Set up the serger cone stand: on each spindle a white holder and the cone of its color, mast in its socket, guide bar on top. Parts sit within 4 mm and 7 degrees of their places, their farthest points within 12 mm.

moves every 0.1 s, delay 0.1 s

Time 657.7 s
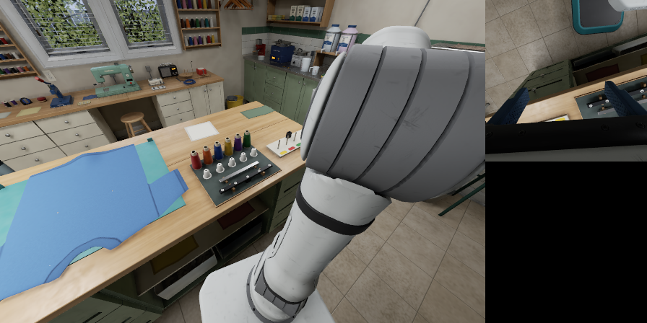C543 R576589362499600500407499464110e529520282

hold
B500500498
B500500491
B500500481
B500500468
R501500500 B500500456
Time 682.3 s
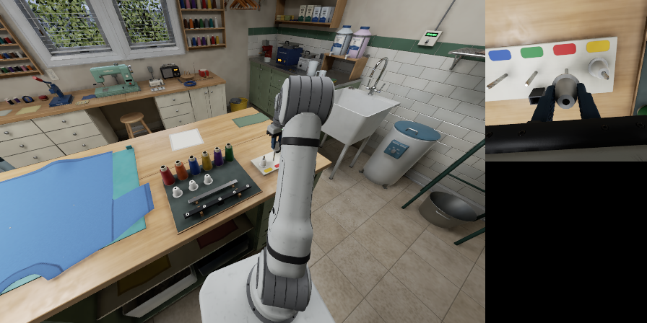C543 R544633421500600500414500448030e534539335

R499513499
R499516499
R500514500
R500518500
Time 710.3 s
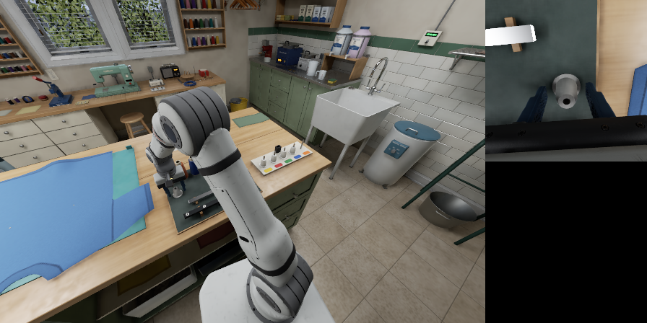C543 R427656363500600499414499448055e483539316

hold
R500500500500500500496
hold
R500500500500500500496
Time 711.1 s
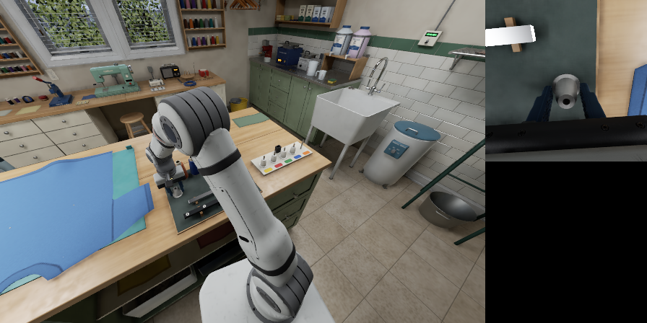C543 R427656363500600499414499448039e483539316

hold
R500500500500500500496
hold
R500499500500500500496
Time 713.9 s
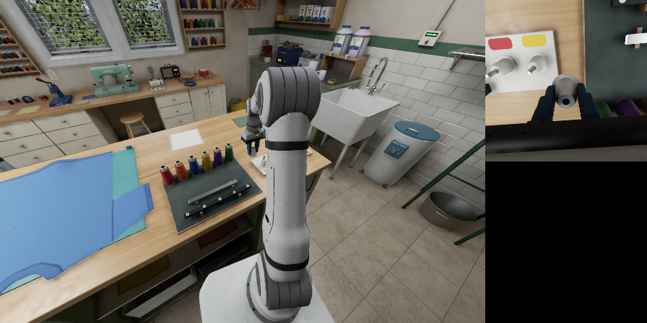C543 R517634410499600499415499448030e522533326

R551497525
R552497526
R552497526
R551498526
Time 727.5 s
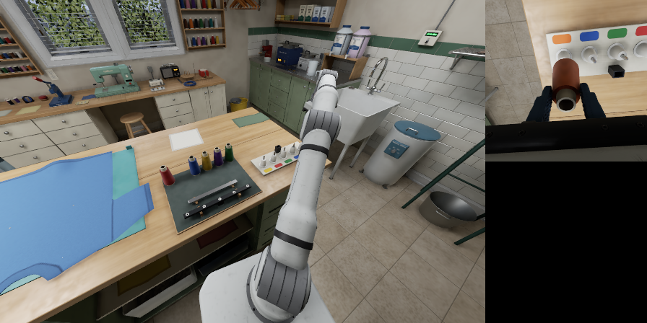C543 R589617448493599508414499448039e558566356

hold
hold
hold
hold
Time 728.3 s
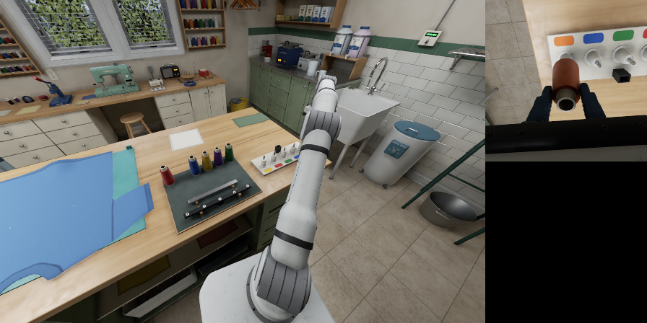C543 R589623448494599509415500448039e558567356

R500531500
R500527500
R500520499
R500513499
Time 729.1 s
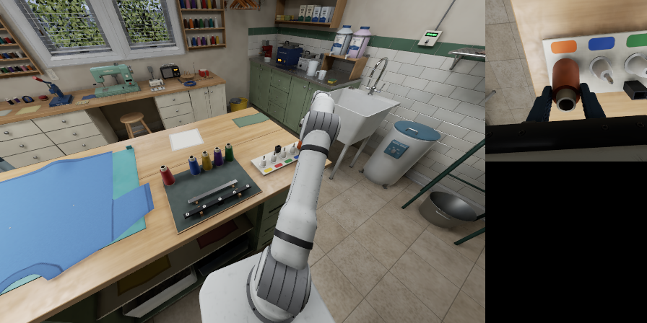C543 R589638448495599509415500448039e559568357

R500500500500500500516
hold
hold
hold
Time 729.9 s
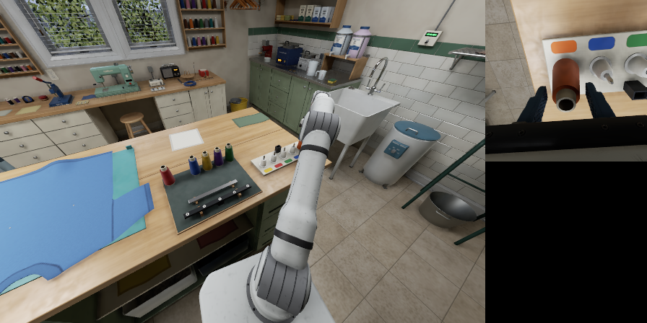C543 R589638448495599509415500448055e559568357

R497474498
R491465497
R478468493
R464480489499500500500
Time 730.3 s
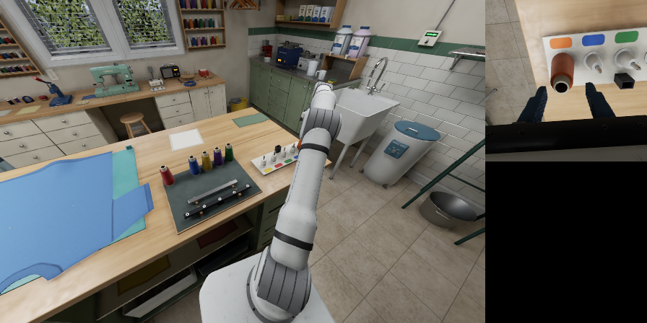C543 R586627447495599509415500448055e557565355

R453492485
R449498484499500499500
R448499483
R447500483499500500500
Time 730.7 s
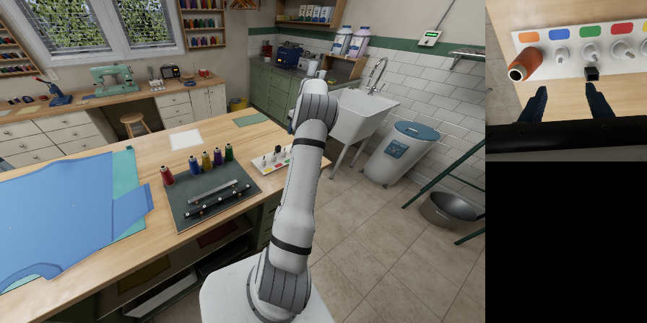C543 R567624441496600508415500448055e547552348

R448501483
R448501483498499500500
R448500483
R448500483499500499500
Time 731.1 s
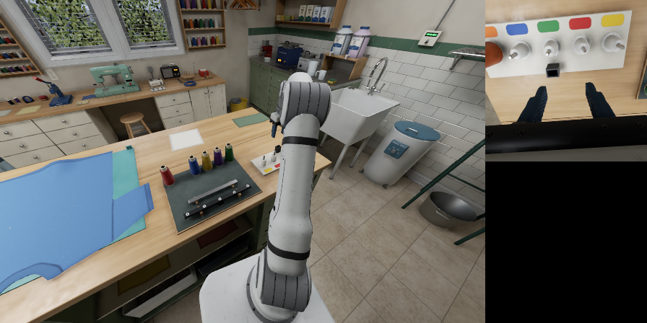C543 R545624433496600506415500447055e537543341

R448500483
R447500483499500500500
R447500483498500500500
R448501483
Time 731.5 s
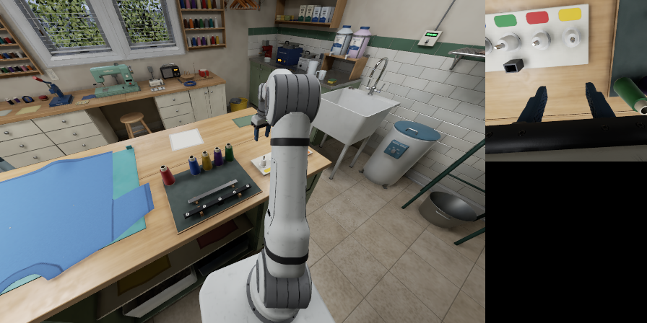C543 R522624425497600505415500448055e527538335

R448500483499500500500
R448500483499500500500
R447500483499500500500
R448501483498500500500
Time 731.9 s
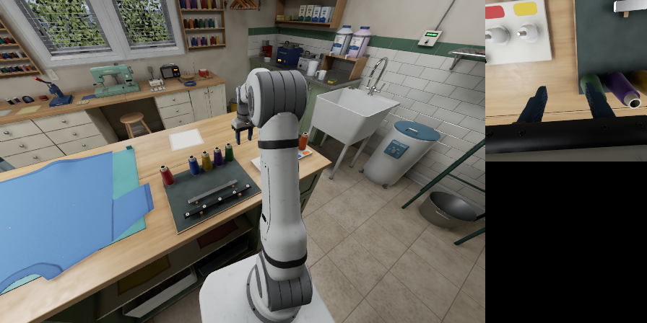C543 R500625418498600503415500448055e518535330

R448501483
R448501484499500500500
R447500483499500500500
R447500483
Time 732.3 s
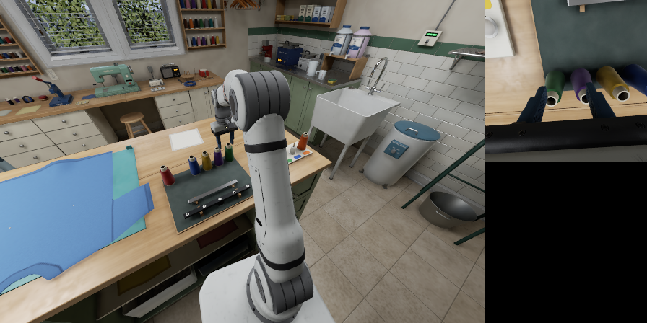C543 R478625410499600501415500448055e510535327

R448501483
R448501483499500500500
R449502484
R451504485
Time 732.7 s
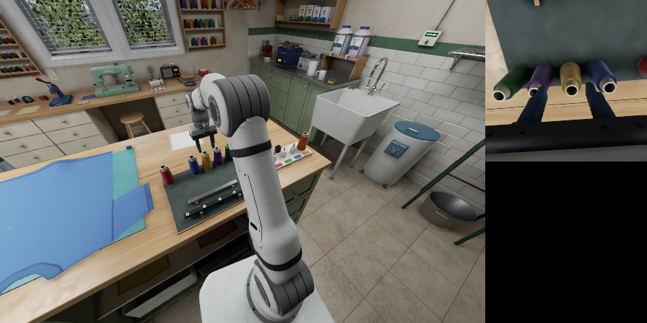C543 R456625403500600500415500448055e501536326

R460507487
R473509491
R486508496
R495504499
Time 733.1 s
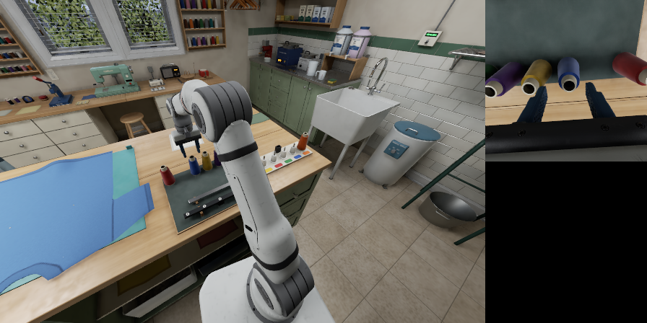C543 R441629398500600500415500448055e493539326

R500501499
hold
hold
hold
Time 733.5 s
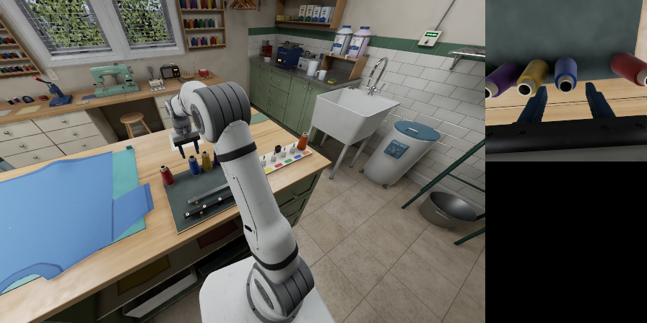C543 R440629397499600500415499448055e492540326

R500506500499500500500
R500513500
R500519501
R500521501
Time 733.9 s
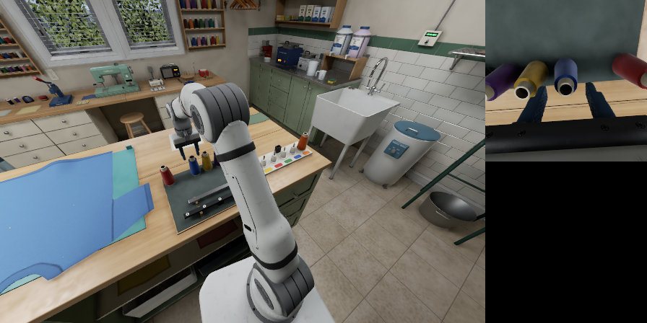C543 R440633398500600499415499448055e492541327

R501519500
R500515500
R500508499
hold
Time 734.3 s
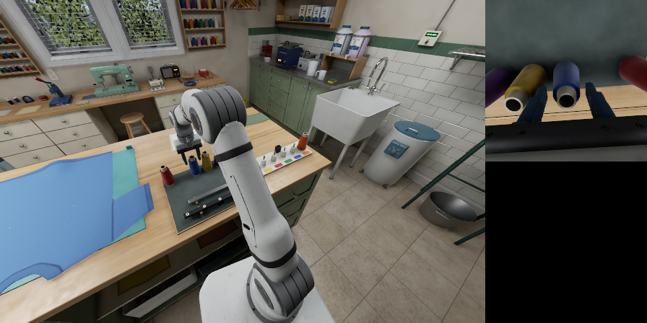C543 R440640398500600499415499448055e490543329

hold
hold
R500500500500500500495
hold
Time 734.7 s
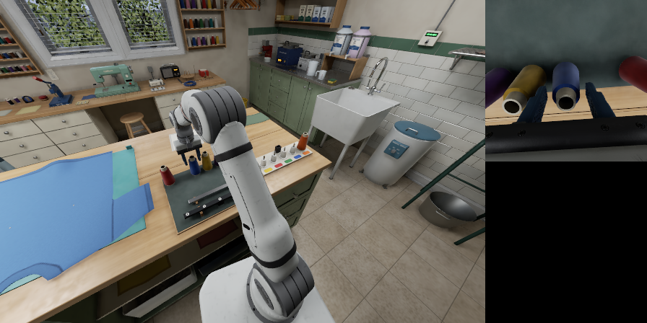C543 R440641398499600499415499448055e490543329

hold
R500500500500500500495
hold
R500499500500500500495
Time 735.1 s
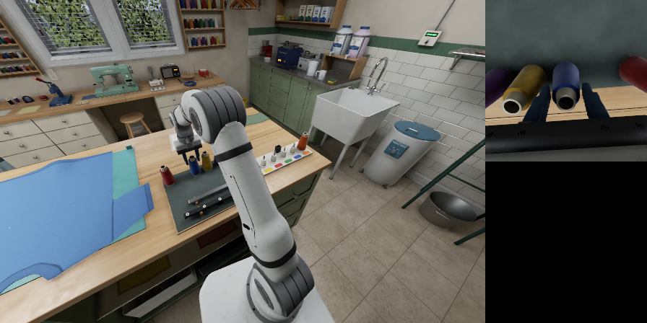C543 R440641398499600499415499448045e490543330

hold
R500499500500500500495
R500500500
hold
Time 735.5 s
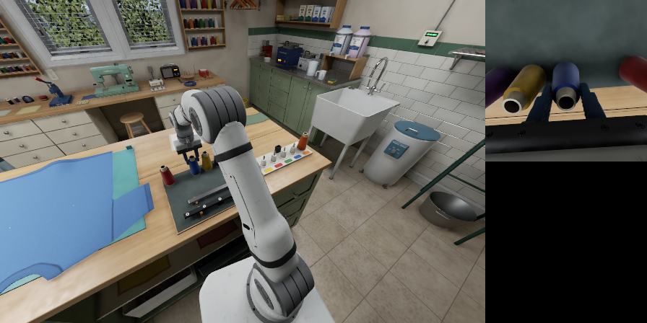C543 R440640398500600499415499448039e490543330

R500498500500500500505
R500490500
R500479500
R501464500
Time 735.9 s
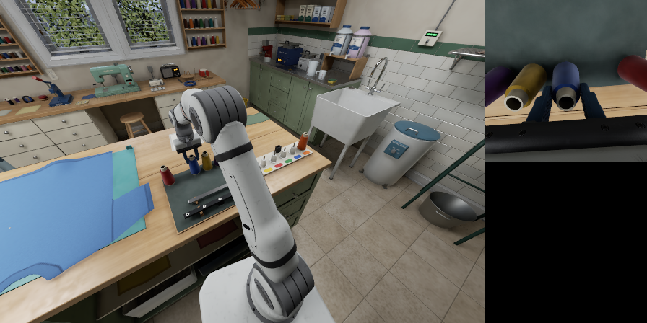C543 R440638398500600499415499448039e490542329

R501453500
R504446501
R509445502
R517448505
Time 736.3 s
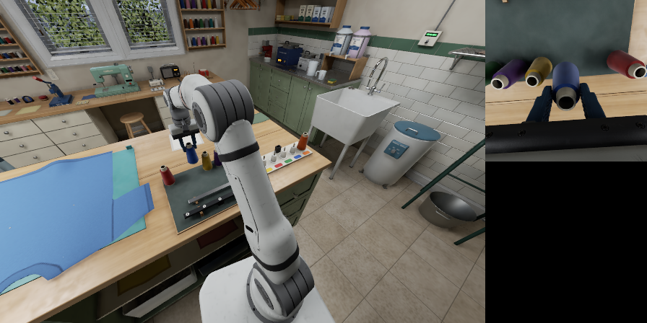C543 R442618398499600499415499448039e494538325

R526454507
R537465511
R546477513
R552490515
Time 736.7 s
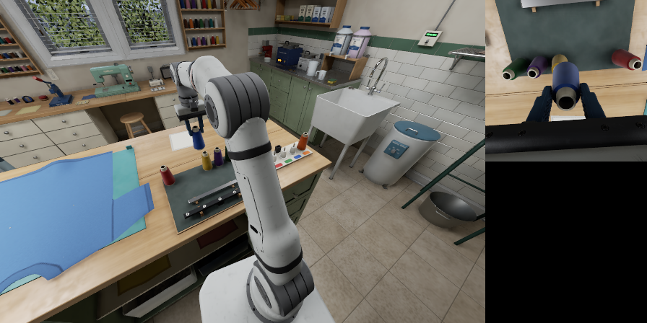C543 R454600402499600499415499448039e500535323

R554500515
R554505516
R553507516
R553507515
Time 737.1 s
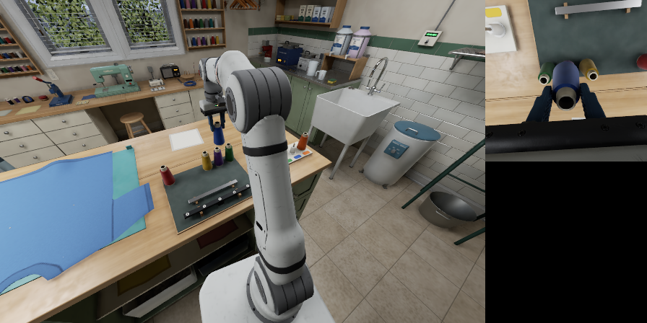C543 R477600409499600499415498448039e509533323

R554507515
R554506515
R553507515
R553507515
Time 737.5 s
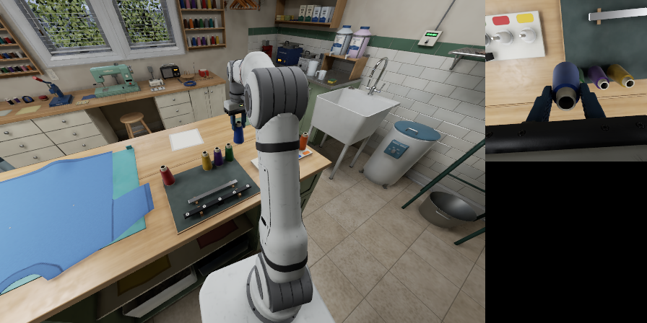C543 R499603416499600499415498448039e517533325

R554507516
R554507516
R553507515
R553507515
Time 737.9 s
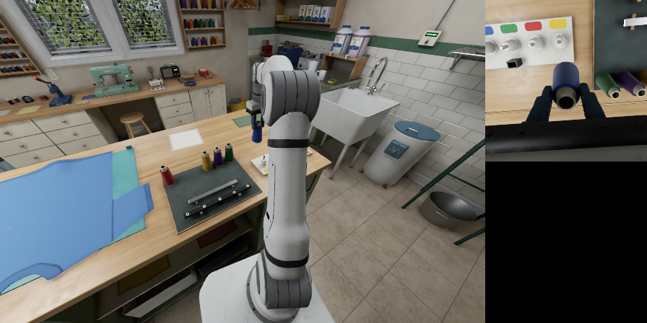C543 R522607423499600499415498448039e524535330

R553506515
R554507516
R553507516
R553507515
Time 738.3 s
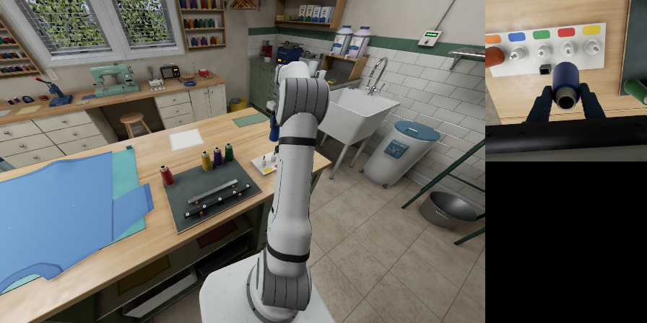C543 R545610430499600499415499448039e533540338

R553507515
R551509515
R547512513
R534513509
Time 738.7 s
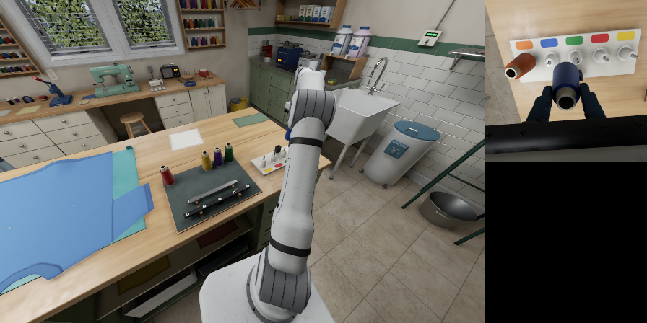C543 R567614437499600499415499448039e543549346

R520511505
R508507502
R502502501
hold
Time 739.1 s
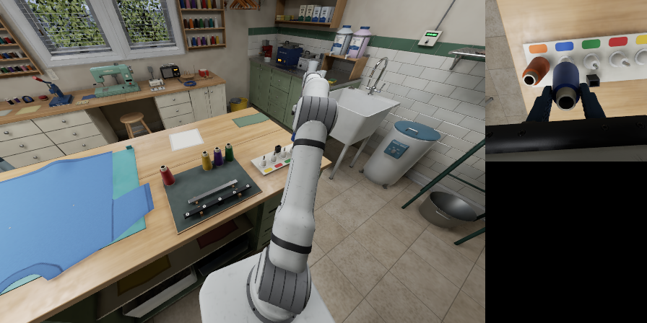C543 R574618439499600499415499448039e549554350

hold
hold
hold
R500509499
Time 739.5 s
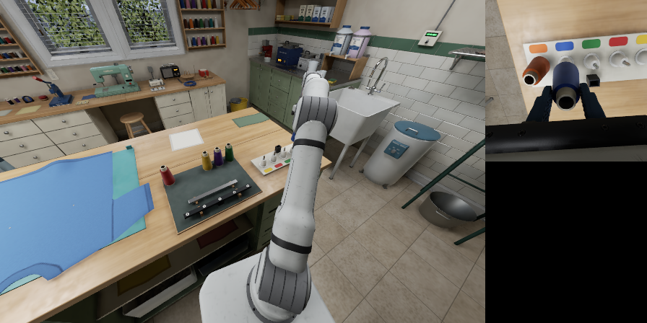C543 R574618439499600499415499448039e548554350

R500519499500501500500
R500528500
R500531500
R500532500
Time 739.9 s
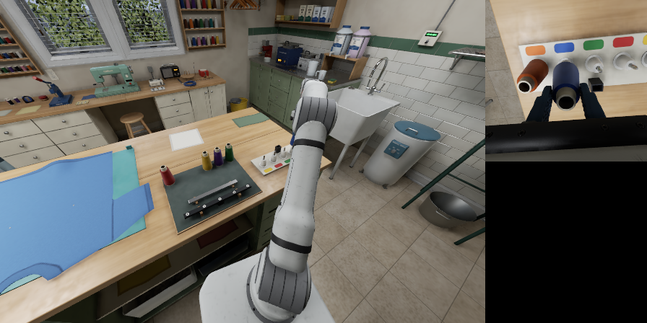C543 R574626439499600499414499449039e549555351

R500528500
R500521500
R500513499
R500506499
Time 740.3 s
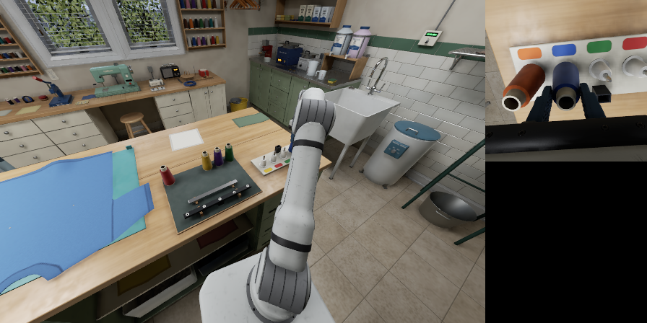C543 R574637439499600499414499449039e549557352

hold
hold
R500500500
R500500500500500500516
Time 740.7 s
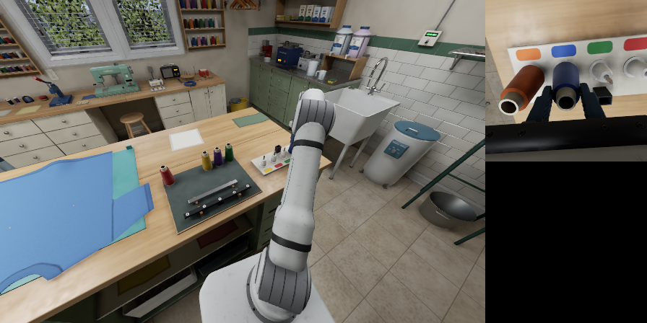C543 R574638439499600499414499449039e549557352

hold
hold
hold
R500498500
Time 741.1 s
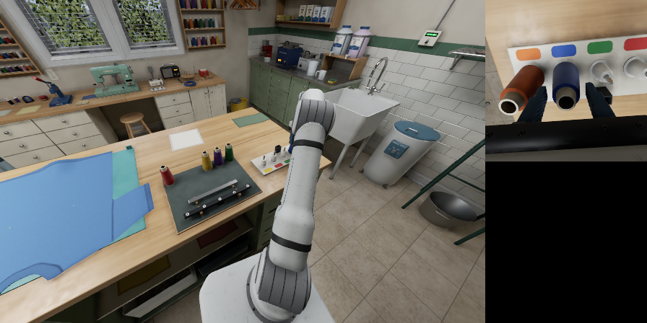C543 R574638439499600499414499449055e549557352

R500490500
R499479499
R492468498
R482464497
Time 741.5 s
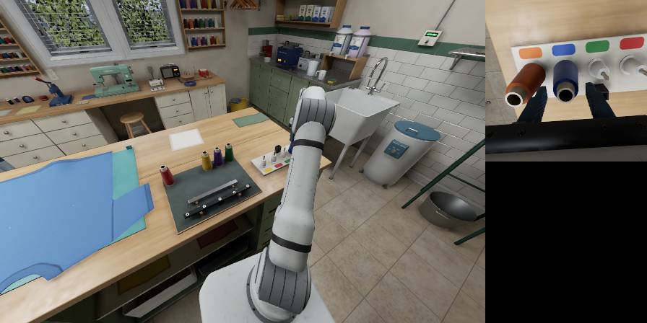C543 R574633439499600499414499449055e549556352

R466475495
R452489493
R444498492
R442500491
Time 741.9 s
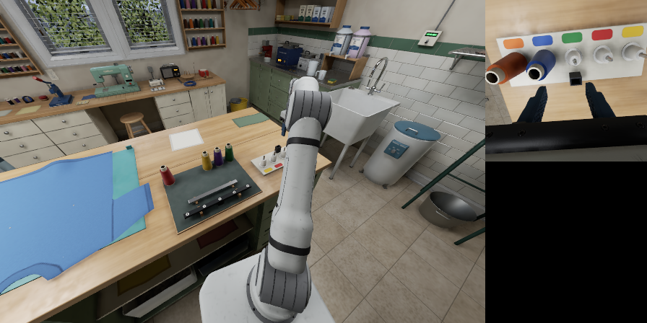C543 R558624436499600499414499449055e542550347

R443501490
R443501491
R443501491
R442501491
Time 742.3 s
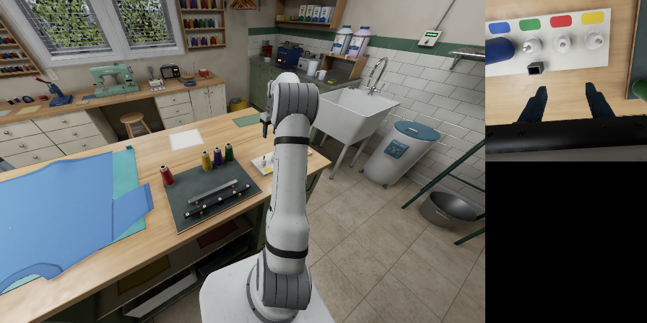C543 R533624432500600499414499449055e531544343

R443501491
R443501491
R443501491
R443501491501500500500
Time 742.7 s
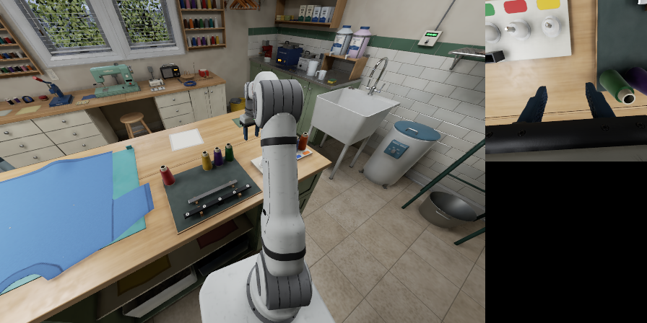C543 R509625428500600499414499449055e521541339

R445503492
R449505492
R462509494
R477510496
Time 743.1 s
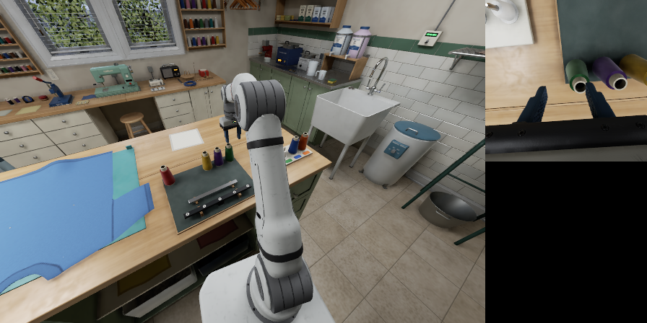C543 R487627424500600500414500449055e512542338

R490507499
hold
R500500500
hold
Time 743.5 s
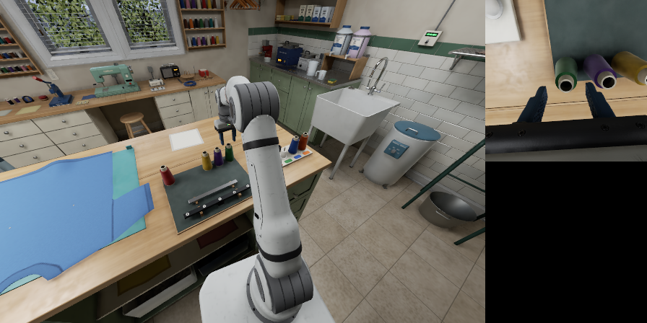C543 R483629423500600500414500449055e509543338

hold
hold
R500506500
R500513500500499501500
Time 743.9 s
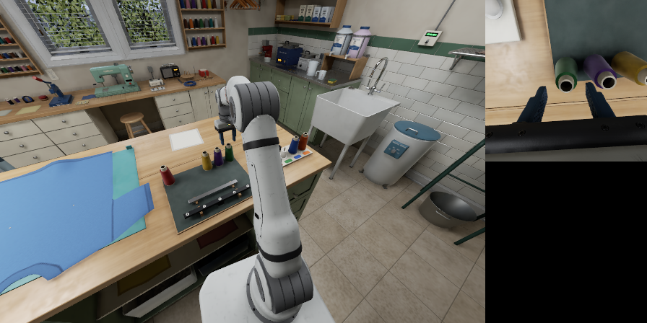C543 R483629423500600500414500449055e509543338

R500520500
R500522500
R500519499
R500515500
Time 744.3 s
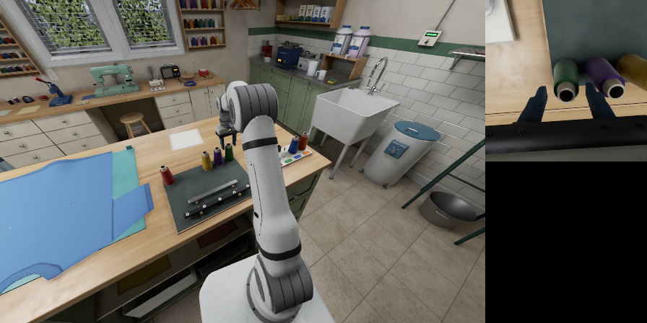C543 R483638423499600500415499448055e508544340

R500508500
hold
hold
hold
